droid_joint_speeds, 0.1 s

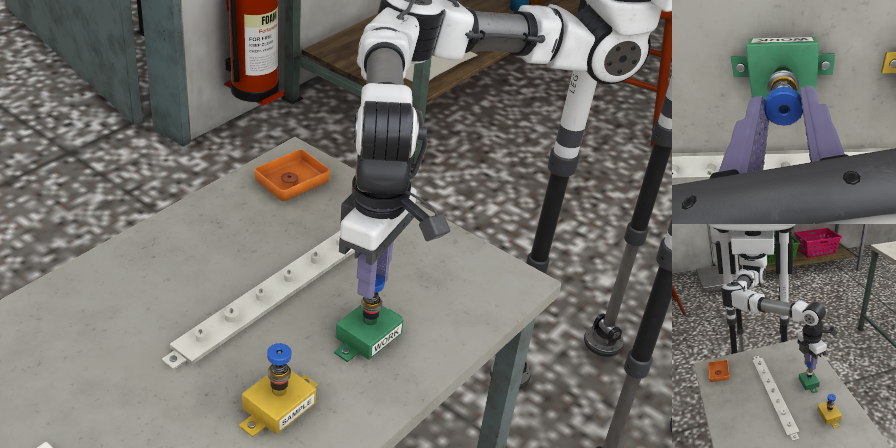R joints 14 101 -86 74 -80 96 -62, 799 241 100, 1 1 -100, 85 53 1, 27. Torso joints 524. Base. Camera 1287 1010 909, -38 -68 -62, -89 46 4

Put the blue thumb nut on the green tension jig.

[-0.01, 0.06, -0.09, -0.01, 0.07, -0.06, 1.82, 1.00, 0.000, 0.000, 0.000, 0.00]
